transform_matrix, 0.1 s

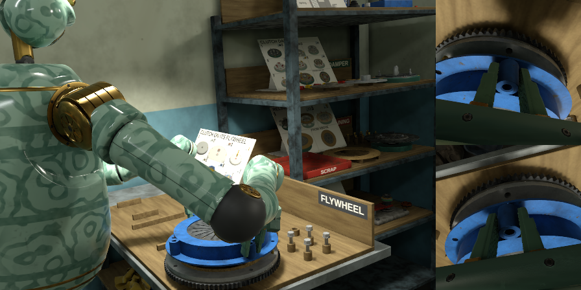R 393 -303 118, 9 30 -95, -96 29 0, 26. L 475 -32 117, -9 -28 -96, 96 -29 0, 26. Base. Camera -384 -945 577, 72 67 -19, 67 -74 -7
right matrix: -0.272 -0.958 0.087 0.393 -0.910 0.286 0.301 -0.303 -0.313 0.003 -0.950 0.118; gripper: 0.026
left matrix: 0.280 0.956 -0.090 0.475 0.913 -0.294 -0.282 -0.032 -0.296 -0.003 -0.955 0.117; gripper: 0.026
base: 0.000 0.000 0.000

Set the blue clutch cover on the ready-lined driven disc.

right matrix: -0.278 -0.956 0.095 0.389 -0.906 0.293 0.305 -0.302 -0.319 -0.001 -0.948 0.116; gripper: 0.000
left matrix: 0.280 0.956 -0.087 0.472 0.911 -0.293 -0.290 -0.030 -0.302 0.002 -0.953 0.116; gripper: 0.000
